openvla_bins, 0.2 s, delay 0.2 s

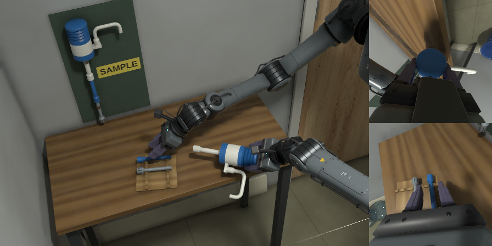R -109 93 1516, -67 57 48, -6 -68 73, 40. L 223 113 1435, -47 15 87, -23 93 -29, 68. Base. Camera 1947, -7 -72 -69

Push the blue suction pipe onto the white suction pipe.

129 135 134 128 128 128 0 128 128 128 128 128 128 158 128 128 128
